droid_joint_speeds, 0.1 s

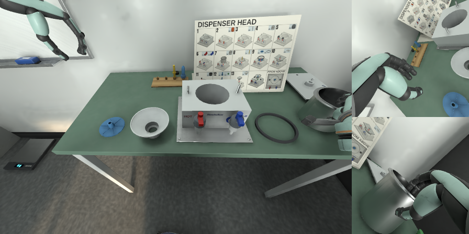R joints 61 92 -46 127 47 -104 130, 593 -414 94, 49 -37 -79, 64 -46 61, 42, tips 13 12 104, 20 67 105, 5 67 105. L joints 103 94 -41 100 137 -105 47, 529 310 286, 0 0 -100, -91 42 0, 26, tips 12 -20 104, 21 -58 106, 5 -58 106. Torso joints 102. Base. Camera 257 14 393, 65 14 -75, 15 -99 -5

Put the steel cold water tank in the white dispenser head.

[0.00, 0.00, 0.00, 0.00, 0.00, 0.00, 0.00, 0.52, -0.001, 0.032, 0.000, -0.006, -0.030, 0.000, 0.000, -0.022, -0.001, 0.00, 0.00, 0.00, 0.00, 0.00, 0.00, 0.00, 0.68, 0.000, 0.000, 0.000, 0.000, 0.000, 0.000, 0.000, 0.000, 0.000, 0.000, 0.000, 0.000, 0.00]
